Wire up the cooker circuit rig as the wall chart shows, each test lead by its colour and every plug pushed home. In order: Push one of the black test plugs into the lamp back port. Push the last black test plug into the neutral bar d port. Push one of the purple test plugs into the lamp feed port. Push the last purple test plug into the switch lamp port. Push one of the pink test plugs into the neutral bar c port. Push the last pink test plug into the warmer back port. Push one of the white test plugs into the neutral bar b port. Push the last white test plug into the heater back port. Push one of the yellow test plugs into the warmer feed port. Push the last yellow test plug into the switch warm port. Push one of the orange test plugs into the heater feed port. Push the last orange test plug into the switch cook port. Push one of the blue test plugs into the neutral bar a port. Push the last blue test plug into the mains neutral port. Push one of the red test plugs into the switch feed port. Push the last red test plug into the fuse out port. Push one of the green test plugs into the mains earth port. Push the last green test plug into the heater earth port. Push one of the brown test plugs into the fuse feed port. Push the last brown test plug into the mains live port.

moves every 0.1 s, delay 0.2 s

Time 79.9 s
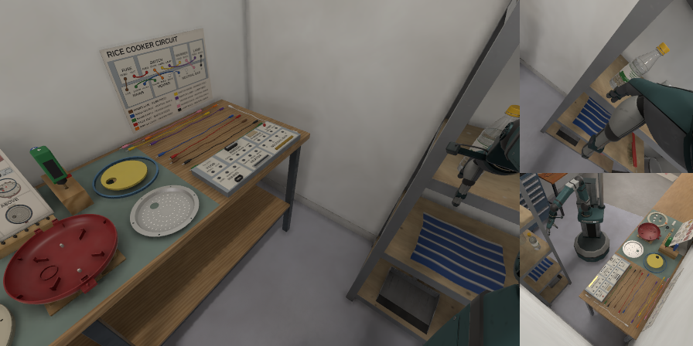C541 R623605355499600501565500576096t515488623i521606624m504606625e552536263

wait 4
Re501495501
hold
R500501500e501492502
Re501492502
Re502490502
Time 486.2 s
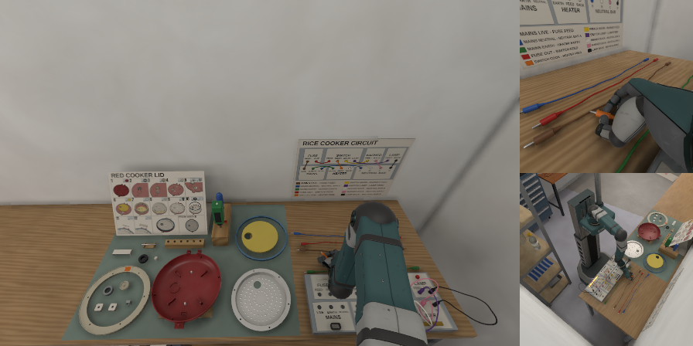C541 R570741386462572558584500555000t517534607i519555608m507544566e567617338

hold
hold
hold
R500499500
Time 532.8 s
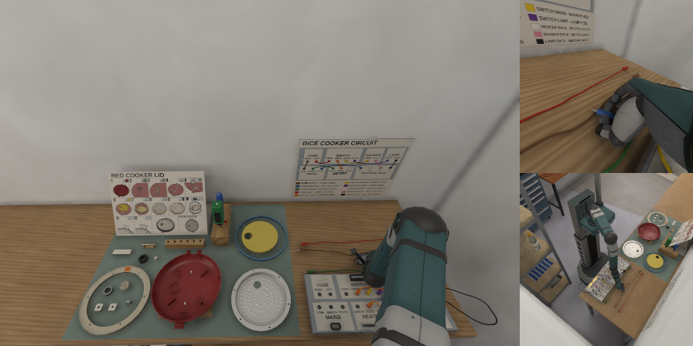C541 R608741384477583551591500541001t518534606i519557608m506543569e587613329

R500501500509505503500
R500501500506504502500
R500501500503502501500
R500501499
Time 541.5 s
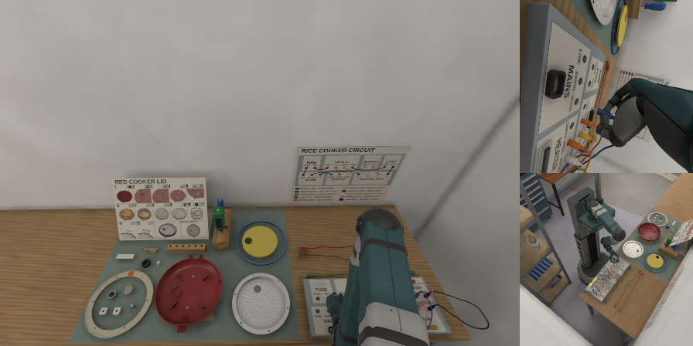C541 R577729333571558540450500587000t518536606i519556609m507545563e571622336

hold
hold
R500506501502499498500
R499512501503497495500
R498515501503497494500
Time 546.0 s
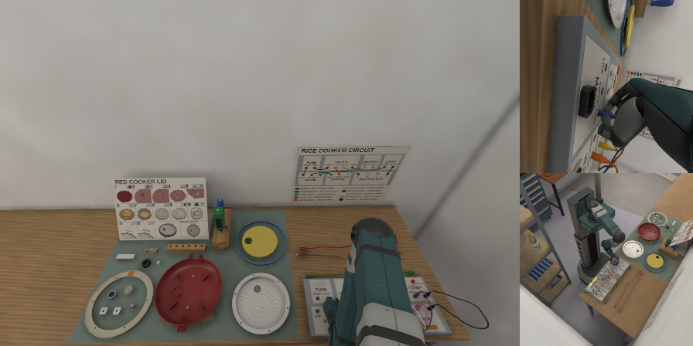C541 R575741334567564537452499588000t515536606i518556609m507545563e570630336

R500499500
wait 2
Rt504516491i504484489
Rt501506497i501494497
Rt500499500i500501500
Rt500497500i500503500
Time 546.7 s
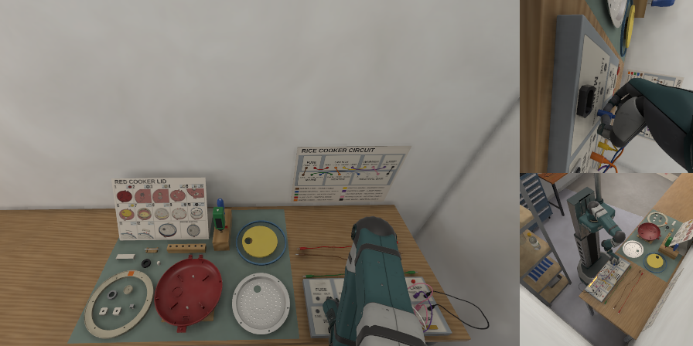C541 R576741333567564537452500588000t516536606i518556609m507545563e570630336

Rt499494500i499505500
Rt500490501i499511499m500499505
Rt501491501i499509498m500500506
Rt502498500i500505499m500500506
Rm500500506
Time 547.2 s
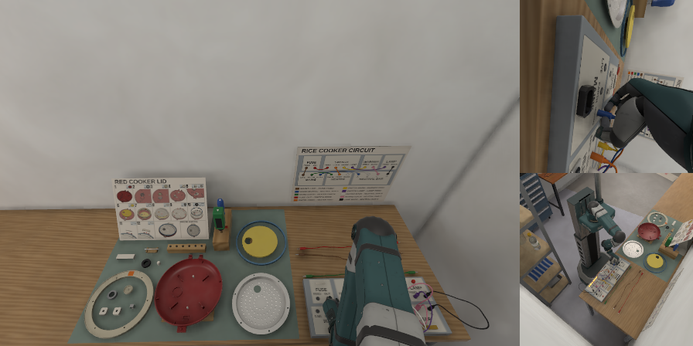C541 R576741333567564537452500588012t515527607i517564609m507544566e570629336

Ri500499500m500499505
hold
hold
R499499499m500500501
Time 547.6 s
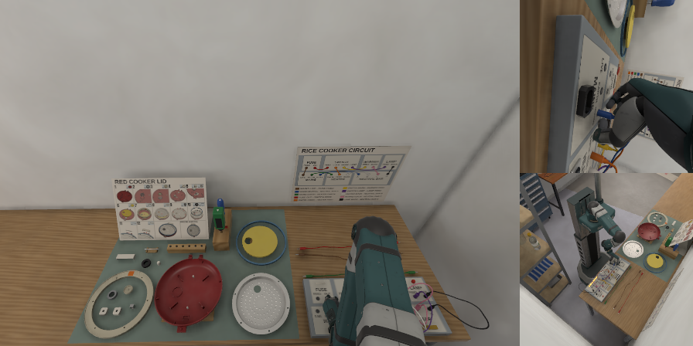C541 R576741333567564537452500588013t517527606i517566608m507543573e570629336

R493495496500498500500
R487489494500496500500
R488479499500496500500
R493469507500497500500
R500463514
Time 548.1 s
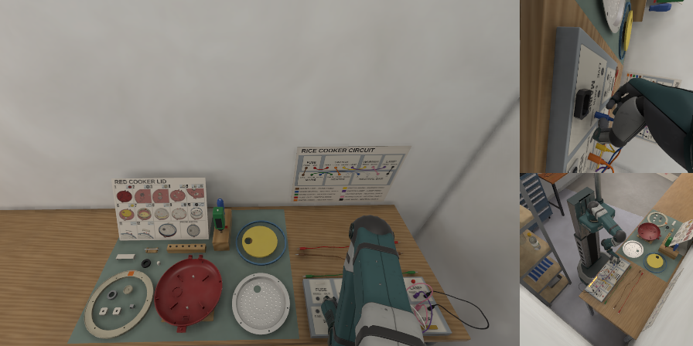C541 R572738332566564539449500586012t517528606i517566608m507543574e567626337

R505460519
R507459522
R506459524500501501500
R503462529499502505500
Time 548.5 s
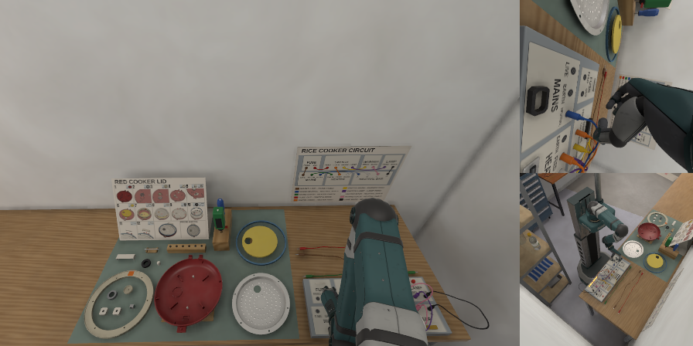C541 R572722338565564540448500585012t517528606i517566608m507543574e566605336

R500466534498503509500
R494479537497505513500
R489491538497506516500
R486499537496507517500
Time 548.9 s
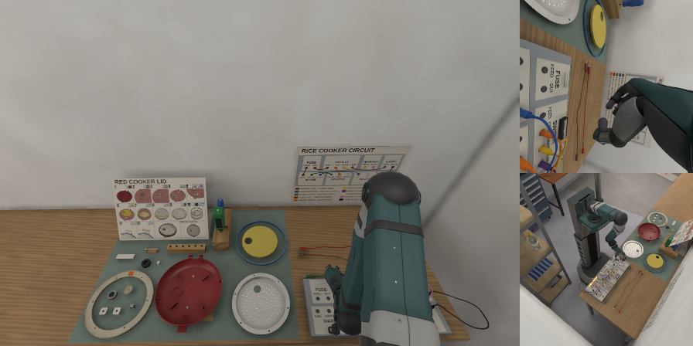C541 R573707351561571537451497587012t517528606i517566608m507543574e562581329

R484500537495508517500
R484501536494508517500
R484501536494509516500
R484502536494510516500
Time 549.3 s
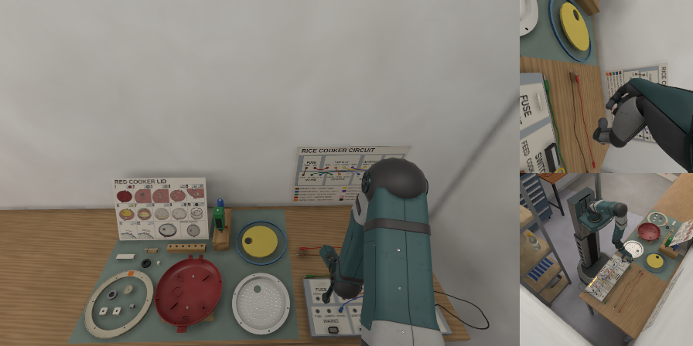C541 R567707366545585526461492592012t517528606i517566608m507543574e557574326

R484505537495511516500
R485515537495511515500
R487526537494511513500
R489538533495509511500
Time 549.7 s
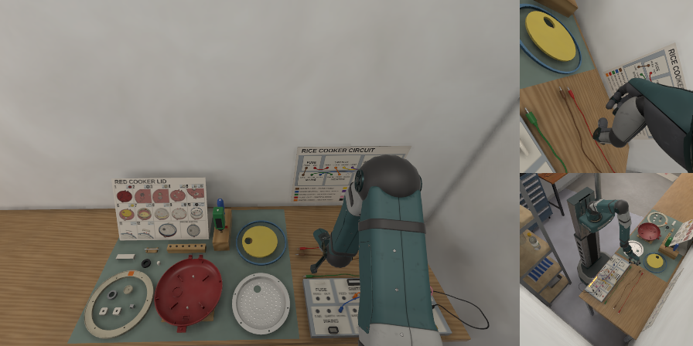C541 R560710381527595513478493597012t517528606i517566608m507543574e554576327

R492545529496508508500
R494546524497506507500
R495542520498505505500
R497532515499504504500
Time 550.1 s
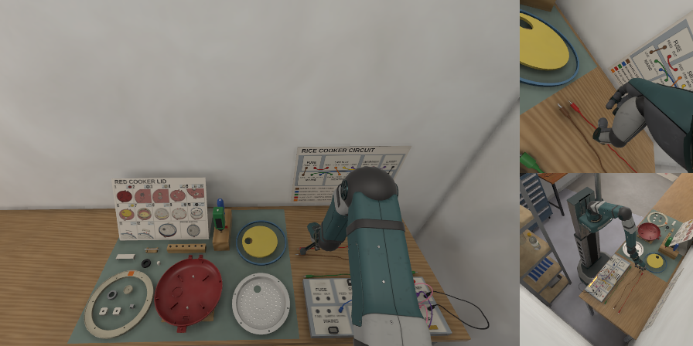C541 R556726394514599503491498600012t517528606i517566608m507543574e553593335

R498520509
R499509504500501501500
hold
hold
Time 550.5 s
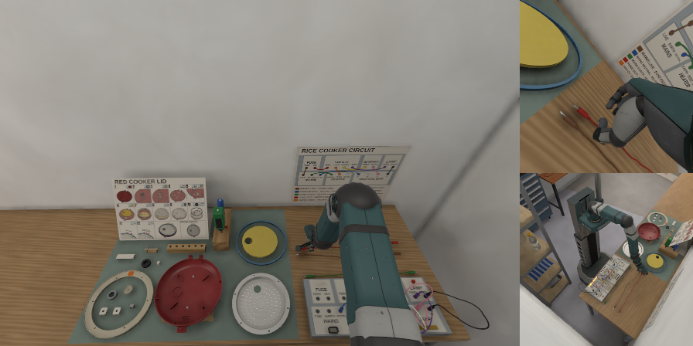C541 R555738399509600500496500600012t517528606i517566608m507543574e552603338

hold
hold
R496507501497498499500
R491516502494495498500
R489524502492494498500
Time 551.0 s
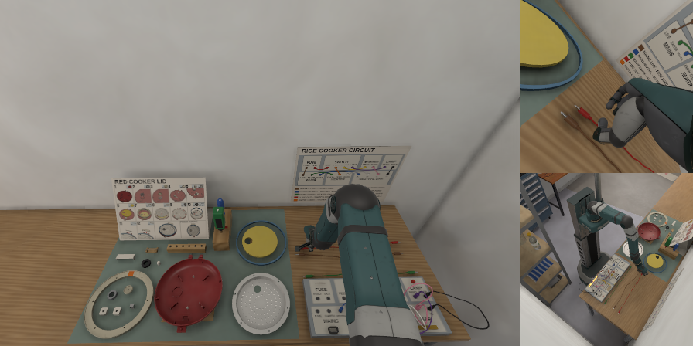C541 R555738399509600500496501600012t517528606i517566608m507543574e552604339

R490526502492495498500
R494522501
R498515500499499500500
R499507500
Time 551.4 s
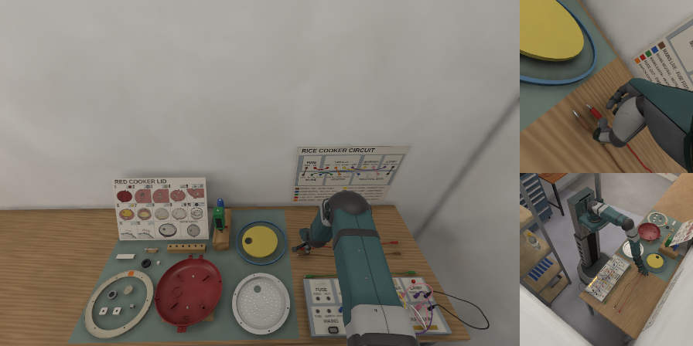C541 R551748400512599490489512599012t517528606i517566608m507543574e550613340

R500502500500500500500
hold
Rt501505500i501495500
hold
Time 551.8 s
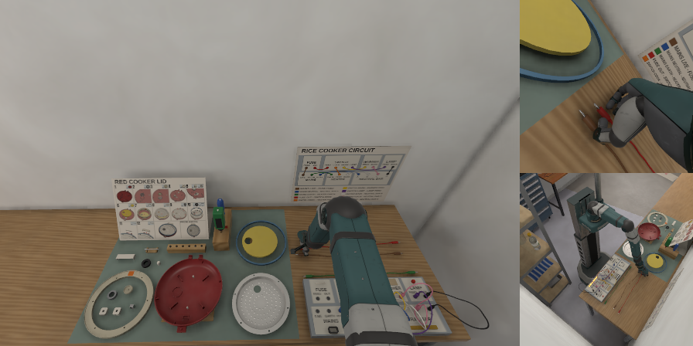C541 R551751400512599489488512599012t517528606i517566608m507543574e550615340

Rt500504500i500495500
Rt500502500i500495500
Ri501495500
Rt500502500i501495500
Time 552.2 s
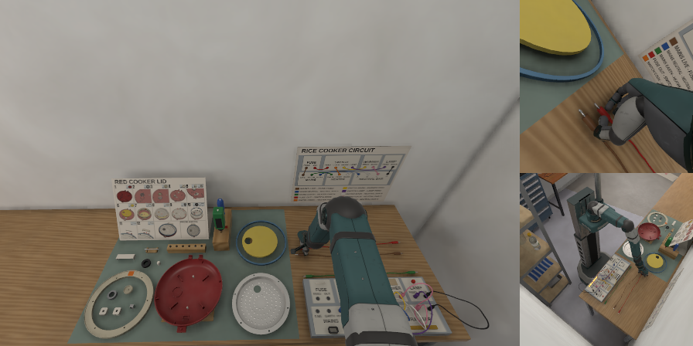C541 R551751400512599489488512599005t518532607i518561608m507543574e550615340

Rt500503500i501495500
Rt500504500i500495500
Rt500500499i500499499
Rt500501498i500499498m500500498
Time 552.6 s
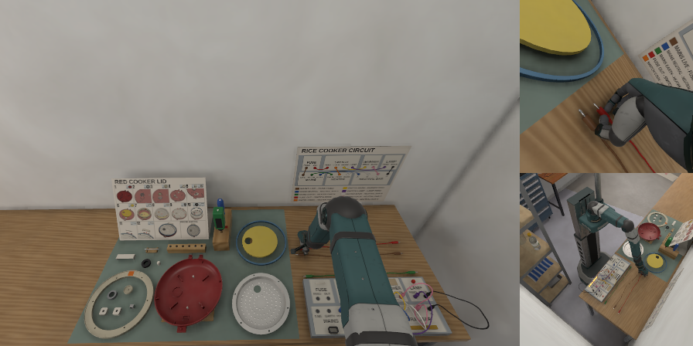C541 R551751400512599489488512599001t518534607i519556608m507543574e550615340

Rm500500497
Rt500503499i500497499m500500497
Rm500500497
Rm500500497
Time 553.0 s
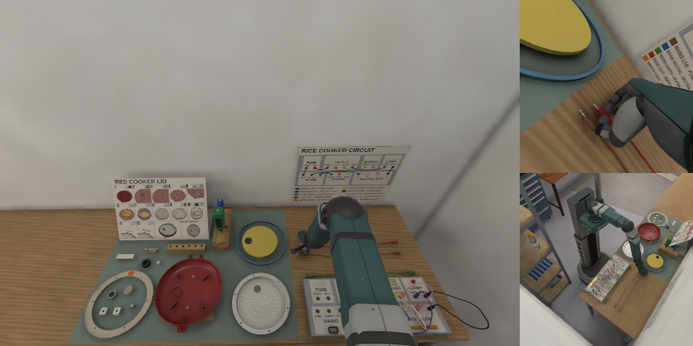C541 R551751400512599489488512599001t517534606i519556608m507543572e550615340

hold
hold
hold
R500500500500503502500
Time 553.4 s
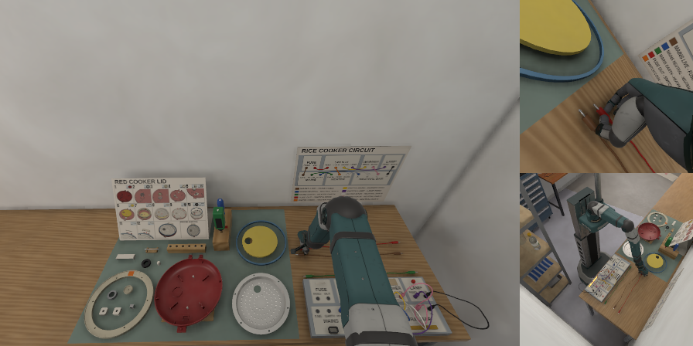C541 R551751400512599489488512599001t517534607i519556608m507543569e550615340

R500500500501507504500
R500501500501512507500
R500501500502515508500
R500501499502516509500
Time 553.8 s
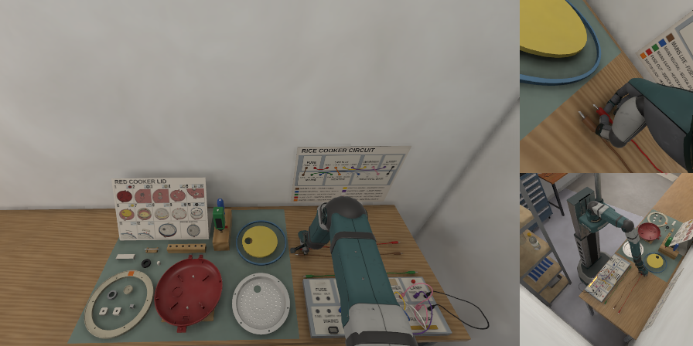C541 R550751400505599490497511599001t517534607i519556608m507543568e550615340

R500501499503516509500
R499501500504516509500
R500501500504515510500
R500501499504515510500
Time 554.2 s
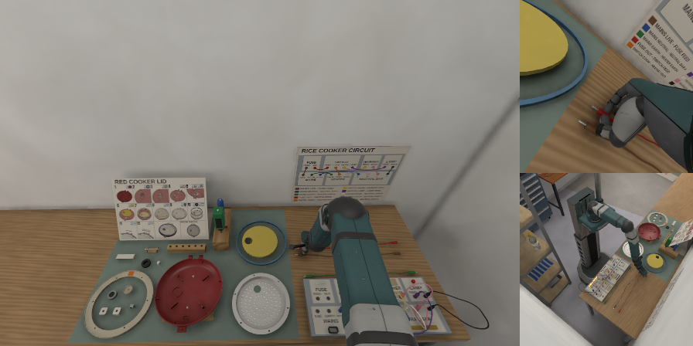C541 R549751400490599494519507598000t517534606i519556608m507543568e551615340

R500502499505515510500
R500502499507515510500
R500502499508514510500
R500503499508513510500
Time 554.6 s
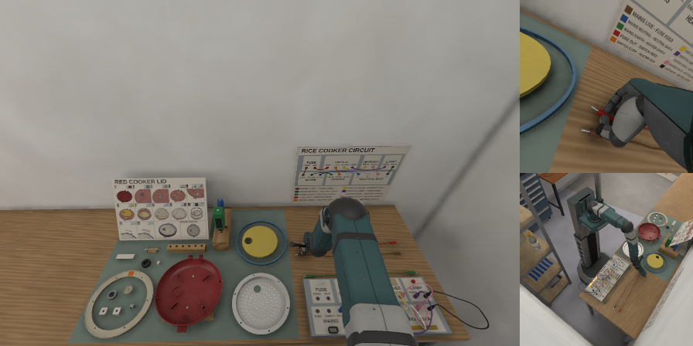C541 R549751401476597505539505592000t517534606i518556609m507543568e551616340

R499504499509513510500
R499504499509513510500
R500505499510512511500
R500506499510512511500
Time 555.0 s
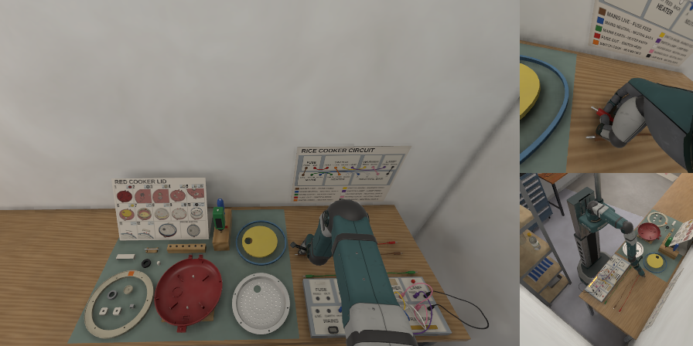C541 R547750401464591522555501583000t517535606i518556609m507543568e551619341

R500506498511511511500
R500505498511510511500
R500504498510509510500
R501502500508507508500
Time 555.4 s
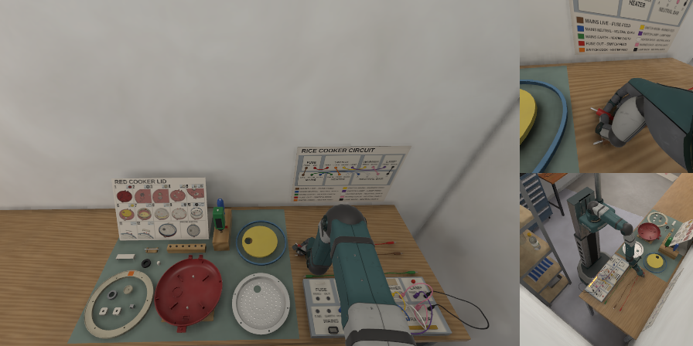C541 R547751402456580540568500574000t518535606i518556608m507543568e551624340

R501502500506504505500
R500502500504502502500
hold
hold
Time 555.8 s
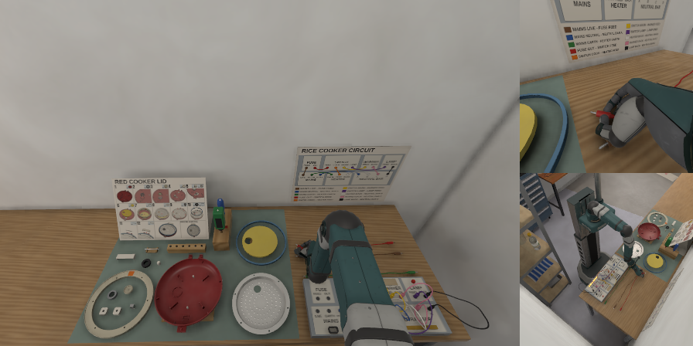C541 R547751402452572550573500569000t518534606i519556608m507543568e552628340

R500501500500500500500
Rt500503499i501495497
Rt501510495i502489493
Rt502517490i504483488m500501499
Rt503521487i504480485m500500497
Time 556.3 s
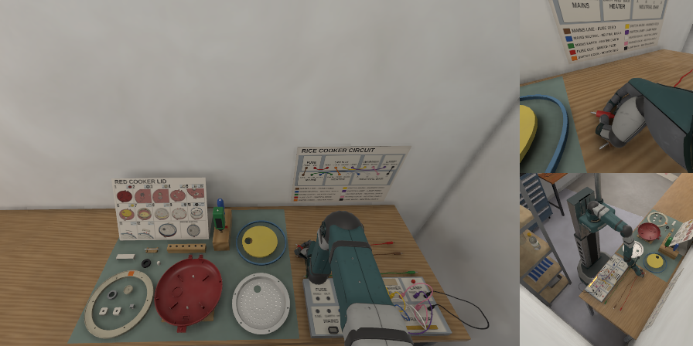C541 R547751402452572551573500569000t518534606i520556608m507543568e551628340

hold
Rm500500497
Rm500501498
Rm500501498
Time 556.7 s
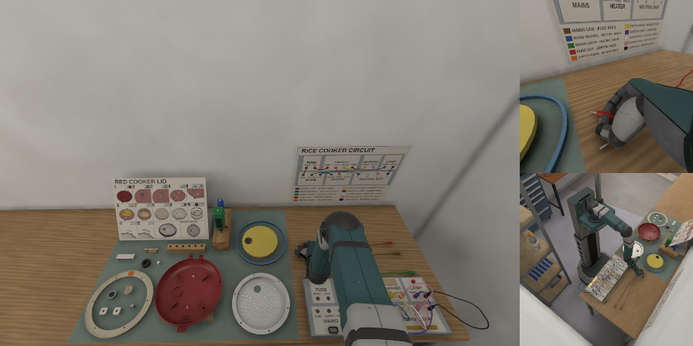C541 R547751402452572551573500569000t518534606i519555608m507543565e551628340

hold
hold
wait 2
R500499500
R500492501501499499500
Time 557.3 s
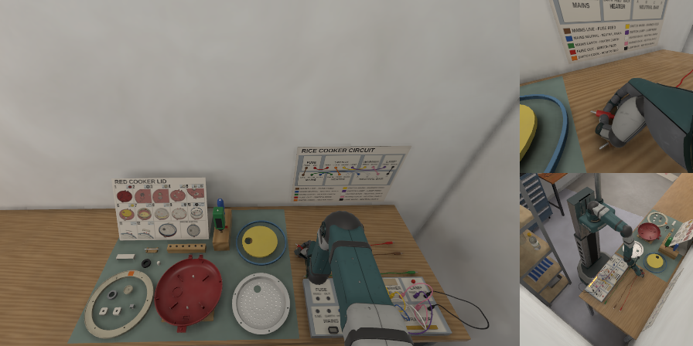C541 R547751402452572551573500569000t518534607i519555608m507544564e552628340

R500483502503498497500
R499477502506495492500
R498475503508493488500
R497475504510492486500
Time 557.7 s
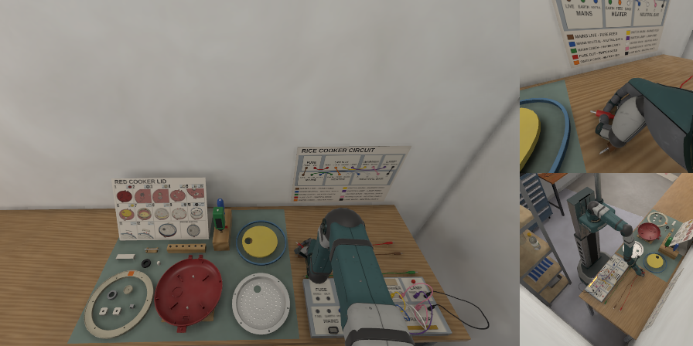C541 R547745402455572552570493571000t518534607i519555608m507544564e552624340

R497476504510492486500
R497475504511493485500
R497476504511493485500
R497476504511494485500
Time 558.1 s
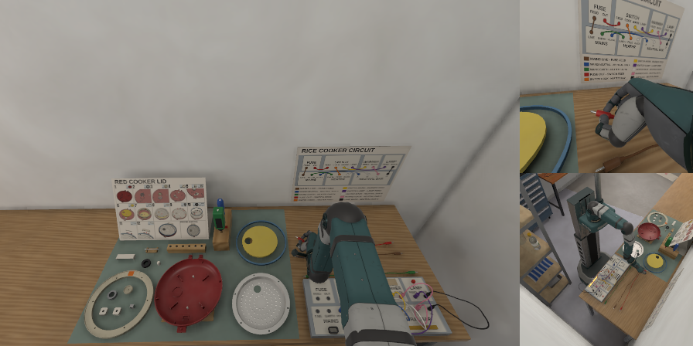C541 R546735404464573558558469576000t518534607i519555608m507544564e551619340

R497476504511494485500
R496476504511495485500
R496476504510495484500
R497475504511496484500
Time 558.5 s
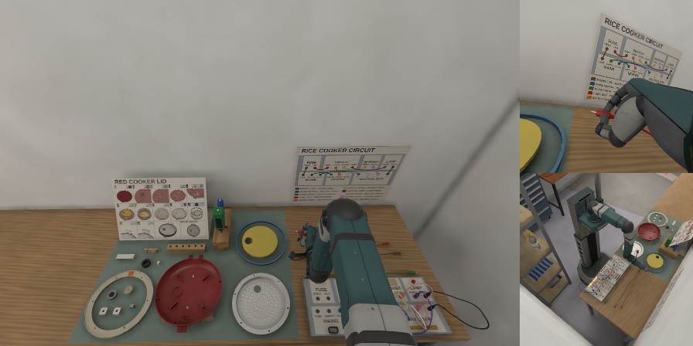C541 R546724406475571566542446573000t518534607i519555608m507544564e550616340

R497475504511497484500
R497475504511497484500
R496473504510498484500
R496472504510498484500
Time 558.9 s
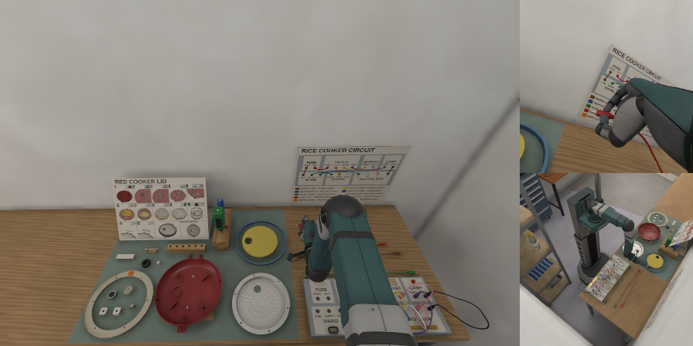C541 R545713408487565575523428566000t518534607i519555608m507544564e548613340

R496470504510499483500
R496468506510499483500
R496467506510500483500
R496465506510500483500
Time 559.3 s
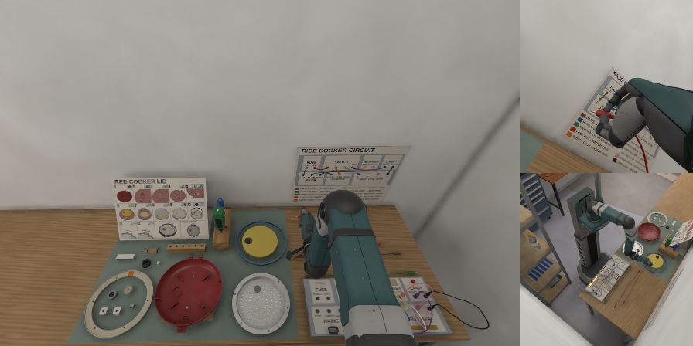C541 R544701410500555584502417555000t518534607i519555608m507544564e547607339

R495465505510501483500
R495465505510501484500
R496464506510502484500
R496464507510503483500
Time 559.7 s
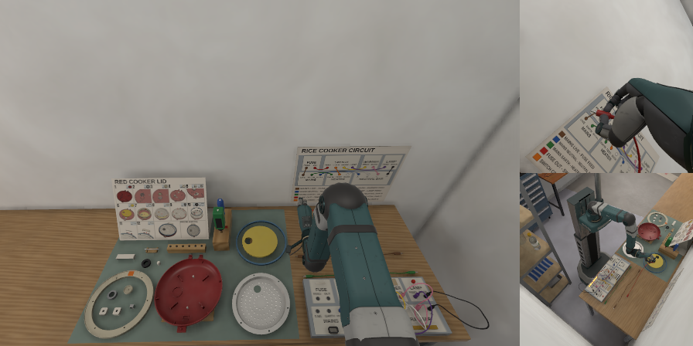C541 R543685413513541590481412543000t518534607i519555608m507544564e545601338

R496465506510503483500
R500465505510505484500
R506466504509506484500
R518469503507509484500
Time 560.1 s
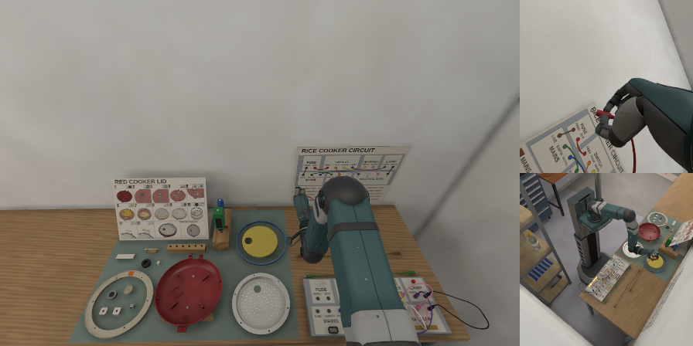C541 R542670415526523594462413532000t518534607i519555608m507544564e544594336

R529472501505511485500
R534473500503512486500
R537475499503512486500
R540482495501513487500
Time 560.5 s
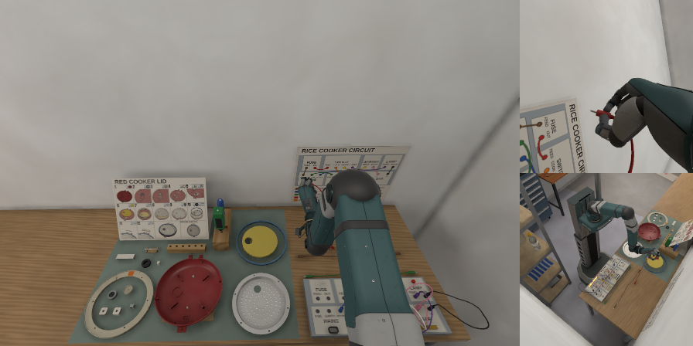C541 R553657416543509590448421532000t518534607i519555608m507544564e548587333

R545492490499512490500
R548503483497512494500
R549511479496511497500
R550515477495511499500
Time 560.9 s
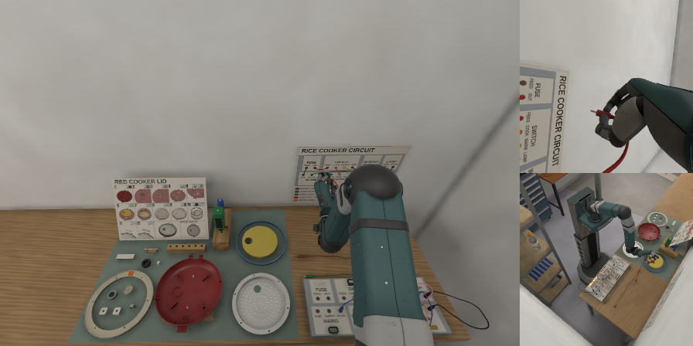C541 R571653412558502581443430543000t518534607i519555608m507544564e556583331

R549517477495511499500
R547520474493511500500
R544522472492510500500
R536527468489509501500
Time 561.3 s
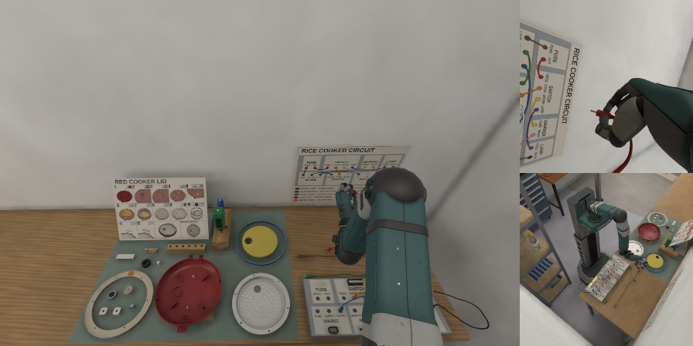C541 R591660401570507571449435556000t518534607i519555608m507544564e566584330

R527531464487508502500
R515535462485506504500t501521487i505480484m500501499
R504538462483504504500
R497539462482502505500
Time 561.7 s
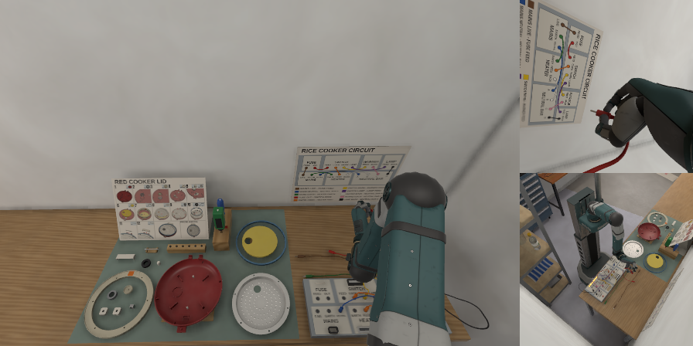C541 R602673387577521561458445572001t518534607i519555608m507545563e574586328

R493539462482502505500
R490538462483501504500
R487537462483500503500
R482535462482498500500
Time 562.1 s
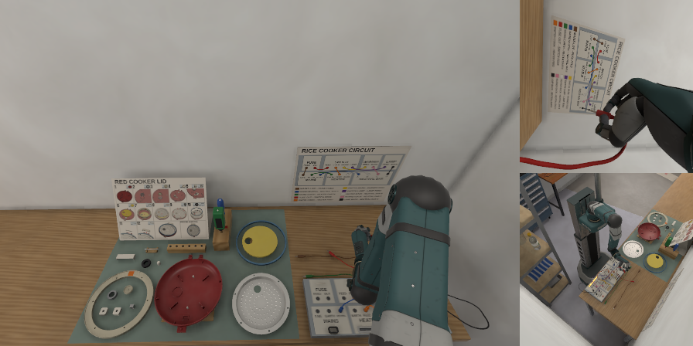C541 R599690371576540551462462585001t518534607i519555608m507545563e576588328

R477532461482496498500
R474530462483494496500
R474530464484493495500
R478534472487493496500
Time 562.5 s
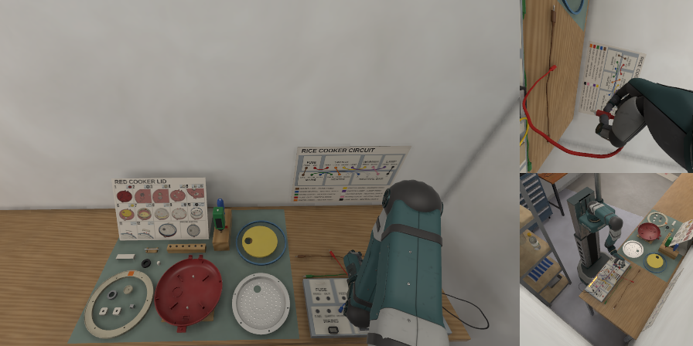C541 R590704354575550544457485589001t518534607i519555608m507545563e575594331

R485537481491495497500
R492538490
R497536496498499500500
R499529499
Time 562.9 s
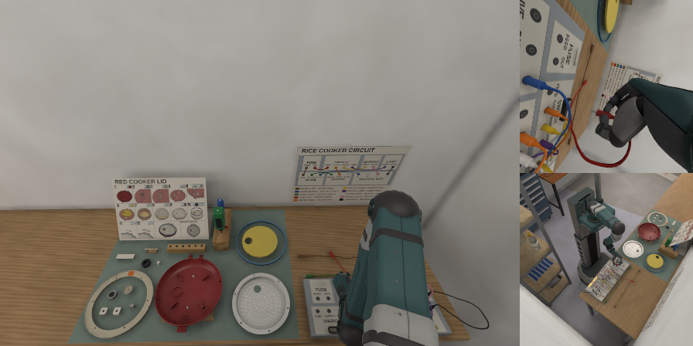C541 R583719345574552543450499587001t518534607i519555608m507545563e573609335

R499520500
R499510500
R500503500500500500500t503522486i505480485
R500500500
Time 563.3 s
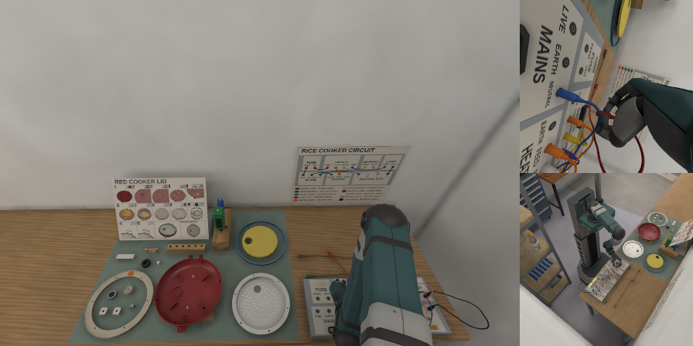C541 R583728345574552543450500587001t518534607i519555608m507545563e573618336

hold
hold
hold
hold
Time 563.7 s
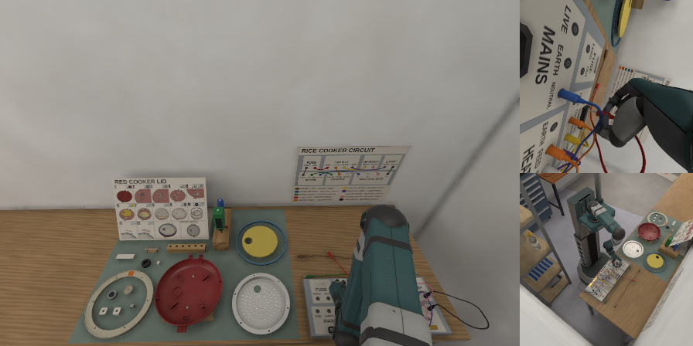C541 R583728345574552543450500587001t518535607i519555609m507545563e573618336

hold
hold
hold
hold
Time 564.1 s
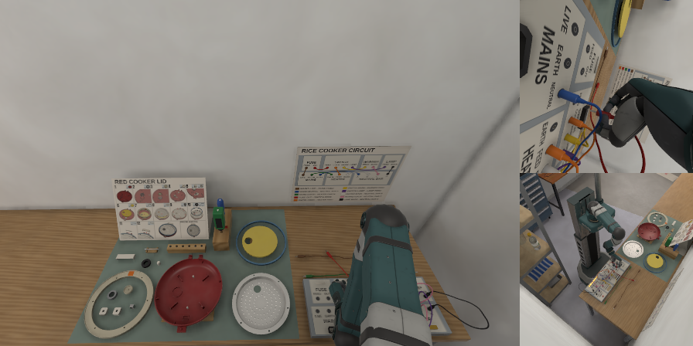C541 R583728345574552543450500587001t518535607i519555609m507545563e573618336

hold
R500506500499501502500
R499511501497502505500
R499514501496503507500
